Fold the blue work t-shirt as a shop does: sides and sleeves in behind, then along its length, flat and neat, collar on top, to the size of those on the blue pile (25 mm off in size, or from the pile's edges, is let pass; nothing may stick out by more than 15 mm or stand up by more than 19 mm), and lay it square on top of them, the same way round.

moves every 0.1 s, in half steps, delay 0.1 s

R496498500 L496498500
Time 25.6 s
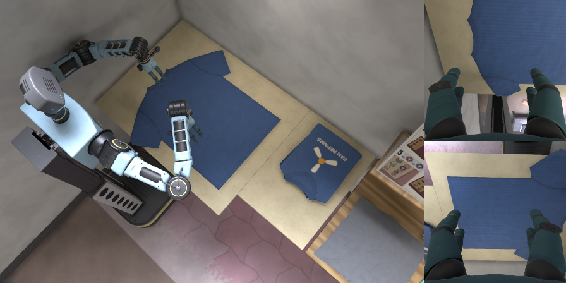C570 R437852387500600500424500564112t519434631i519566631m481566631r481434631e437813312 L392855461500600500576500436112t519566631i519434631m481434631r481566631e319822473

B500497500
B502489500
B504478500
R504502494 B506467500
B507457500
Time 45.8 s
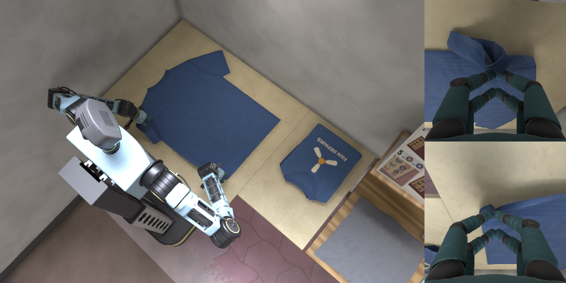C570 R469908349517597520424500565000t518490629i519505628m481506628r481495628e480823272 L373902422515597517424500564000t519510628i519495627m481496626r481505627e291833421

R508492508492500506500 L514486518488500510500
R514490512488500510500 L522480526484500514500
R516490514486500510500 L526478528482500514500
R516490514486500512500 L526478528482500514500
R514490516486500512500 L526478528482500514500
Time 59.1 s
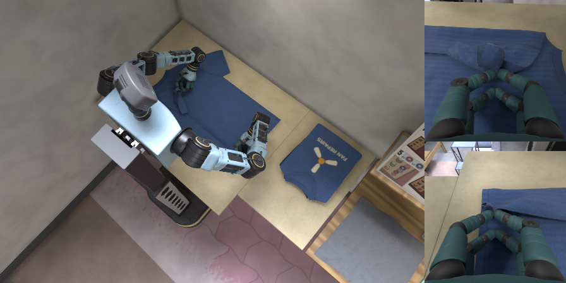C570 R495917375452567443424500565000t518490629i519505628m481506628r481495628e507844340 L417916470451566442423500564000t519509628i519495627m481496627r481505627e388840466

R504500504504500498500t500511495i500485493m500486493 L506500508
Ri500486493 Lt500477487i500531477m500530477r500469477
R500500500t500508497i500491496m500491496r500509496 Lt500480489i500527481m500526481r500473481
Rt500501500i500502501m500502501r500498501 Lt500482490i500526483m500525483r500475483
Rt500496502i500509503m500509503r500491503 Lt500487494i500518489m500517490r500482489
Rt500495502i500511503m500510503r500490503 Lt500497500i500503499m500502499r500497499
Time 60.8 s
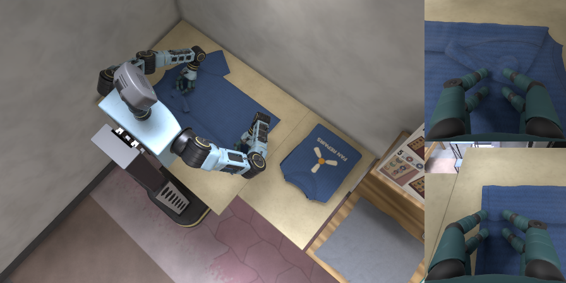C570 R496917376453568444424500565024t518480631i519520631m481519631r481481631e507843340 L418917472453569445423500564023t519520631i519481631m481481631r481519631e387840467

Rt500498500i500503500m500503500r500497500 Lt500502500i500497500m500497500r500503500
Lm500497500
hold
hold
Rt500497500i500503500m500503500r500497500 Lt500503500i500497500m500497500r500503500
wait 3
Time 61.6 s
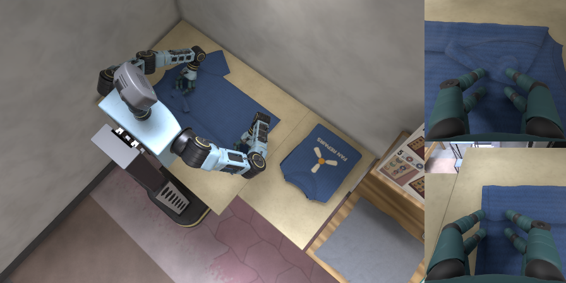C570 R496917376453568444424500565033t518476632i519525631m481524631r481476631e507843340 L418917472453569445423500564033t519524631i519475631m481476631r481524631e387840467

Rt500497500i500503500m500503500r500497500 Lt500503500i500497500m500497500r500503500
hold
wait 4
R504486504504500496500t500498500i500502500m500502500r500498500 L498486498506504496500t500502500i500498500m500498500r500502500
R508472510508500492500t500497500i500503500m500504500r500496500 L496474496510506492500t500503500i500497500m500496500r500504500
R514460516512500490500 L494464492514508488500i500497500
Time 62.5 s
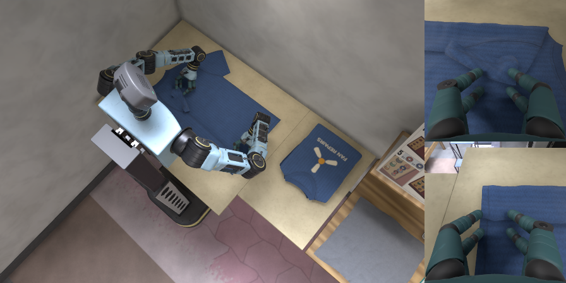C570 R496917376453569445424500565041t518472632i519528631m481528631r481472631e507843340 L418916472453570445424500565040t519528631i519472631m481472631r481528631e386840468

R516456518512500490500t500497500i500503500m500504500r500496500 L492462490514508486500t500504500i500496500m500496500r500504500
R518458520514500490500 L492464488514510486500m500497500
R520460522514500488500t500498500i500503500 L492468486514510486500t500504500i500495500m500496500r500504500
R520466524514500488500i500502500 L492474486512512486500
R522470524514500488500 L490480484512512486500t500504500i500495500m500495500r500505500
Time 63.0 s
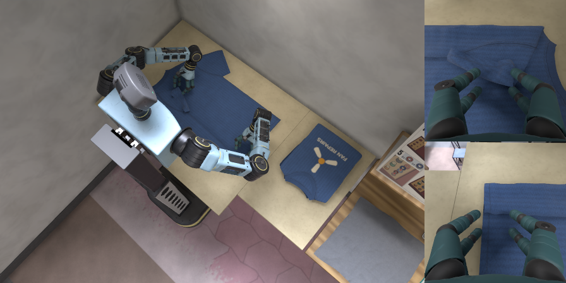C570 R500909380458576451424500565048t518468632i519532631m481532631r481468631e510839336 L417910470457579456428500569050t519533631i519467631m481467631r481533631e373838473

R522476526514500488500 L488488482512512486500
R522482526514500488500 L484494476512512488500t500505500i500495500m500494500r500506500
R524484528514500488500 L478498468512514486500t500504500i500496500
R526486528516500488500 L472500460512516486500t500506500i500495500m500494500r500505500
R528488530516500486500 L464500452510518486500t500505500i500495500m500495500r500505500
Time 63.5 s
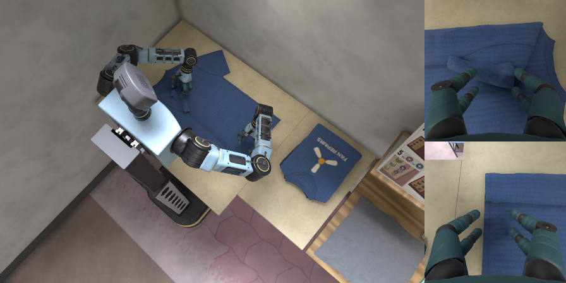C570 R504905385465584458424500564050t518467632i519533631m481532631r481468631e512837336 L415908467461586467434500575061t519539631i519461631m481461631r481539631e364836474

R528488530516500486500 L459502446510518486500t500505500i500494500m500494500r500506500
R528488532516500486500 L455502442510520486500t500505500i500494500m500495500r500506500
R528490532516500486500 L455502442510518486500t500506500i500494500m500494500r500506500
R528490534516500488500 L455502442508518486500i500495500e452486498
R530492536516500488500 L459502446506516486500t500504500i500496500m500496500r500504500
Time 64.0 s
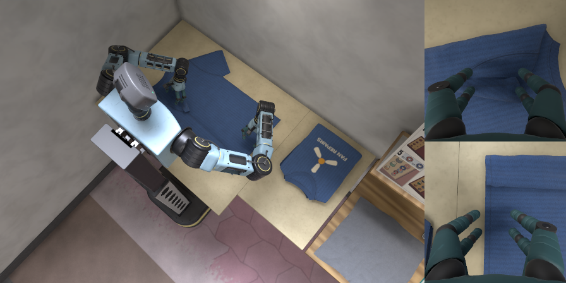C570 R511903391473590467424500565050t518467632i519533631m481532631r481468631e513835336 L408908457467592478444499583076t519546631i519454631m481454631r481546631e353835474

R532492538516500486500 L464504452506516488500
R534492538516500486500 L470504460504512490500
R534494538516500486500 L476506470504510492500
R536494540518500486500 L480508476502508494500
R538496540518500486500 L484514482502508494500
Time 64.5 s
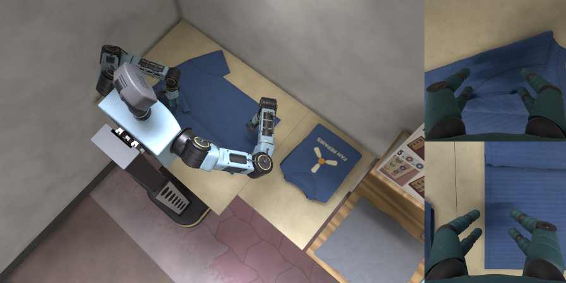C570 R517902399481595477424500565050t518467632i519533631m481532631r481468631e513835338 L401909449472595485453500588083t519550631i519451631m481451631r481550631e346833473

R538496542518500484500 L488520484502508494500
R538498542518500484500 L488528488504506494500
R538498544518500484500 L490532488502506494500
R540500546518500486500 L492536492502504496500
R540500544516500486500 L496536494
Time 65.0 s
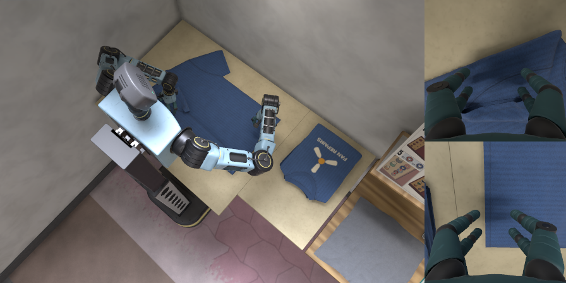C570 R525902408490599488424500565050t518467632i519533631m481532631r481468631e514834340 L399914446475596488457500590084t519550631i519451631m481451631r481550631e343834472

R530500532512500490500 L502528498
L510516504
L518506508
L522500510
L528498512
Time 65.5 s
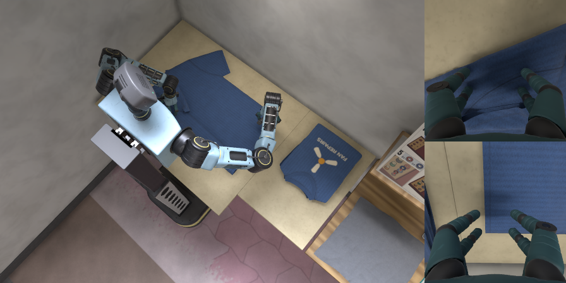C570 R531902414496600496424500564050t518467632i519533631m481532631r481468631e513834343 L400919446476596489458500591084t519550631i519451631m481450631r481550631e345836471

L530498514
L532500516
L534500516
L536498518
L538498518
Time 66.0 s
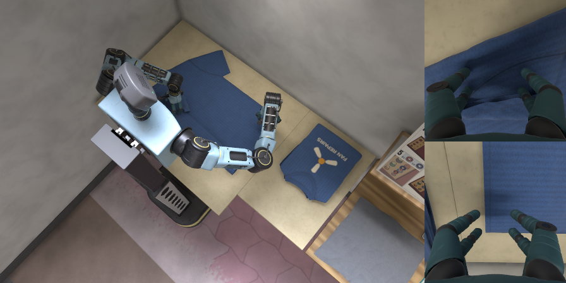C570 R531902414496600496424500565050t518467632i519533631m481532631r481468631e513834343 L406919449476596489458500591084t519550631i519451631m481450631r481550631e350837471

L540498518
L538500516
L528500514
hold
hold
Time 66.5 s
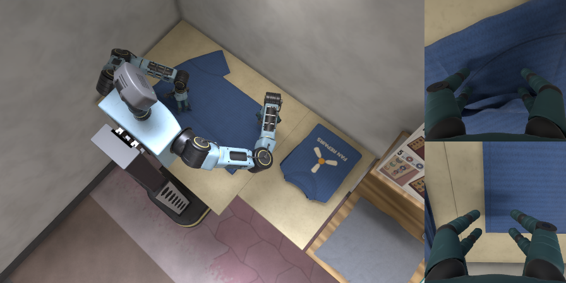C570 R531902414496600496424500565050t518467632i519533631m481532631r481468631e513834343 L413919452476596489458500591084t519550631i519451631m481450631r481550631e356839472

hold
hold
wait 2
L500498500
L512498504
L524498510
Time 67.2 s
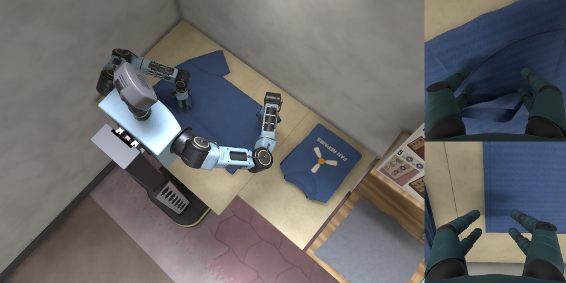C570 R531902414496600496424500565050t518467632i519533631m481532631r481468631e513834343 L414918453476596489458500591084t519550631i519451631m481450631r481550631e356839472

L534500516
L538500518
L538500518
L536498518
L534498516
